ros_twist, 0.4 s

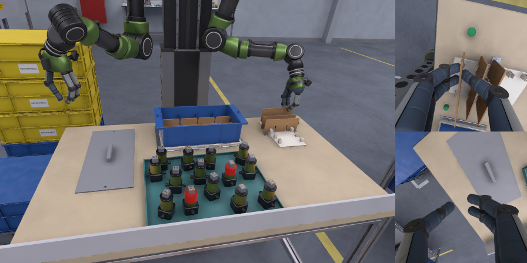R 343 -460 222, 0 0 -100, 45 89 0, 21, tips 0 -20 146, 12 18 146, -12 18 146. L 218 429 87, -8 -1 -100, 99 11 -8, 0, tips 0 7 146, 12 -8 146, -12 -8 147. Base. Camera 1145 -202 561, -83 19 -52, 19 98 5

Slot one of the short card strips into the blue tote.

right_twist: {linear: {x: 0.000, y: 0.000, z: 0.000}, angular: {x: 0.00, y: 0.00, z: 0.00}}
right_gripper: {position: 0.022}
right_thumb: {thumb_x: 0.000, thumb_y: 0.000, thumb_z: 0.000}
right_index: {index_x: 0.000, index_y: 0.000, index_z: 0.000}
right_middle: {middle_x: 0.000, middle_y: 0.000, middle_z: 0.000}
left_twist: {linear: {x: 0.153, y: -0.089, z: 0.134}, angular: {x: -0.01, y: 0.00, z: -0.71}}
left_gripper: {position: 0.000}
left_thumb: {thumb_x: 0.000, thumb_y: 0.000, thumb_z: 0.000}
left_index: {index_x: 0.000, index_y: 0.000, index_z: 0.000}
left_middle: {middle_x: 0.000, middle_y: 0.000, middle_z: 0.000}
cmd_vel: {linear: {x: 0.000, y: 0.000}, angular: {z: 0.000}}
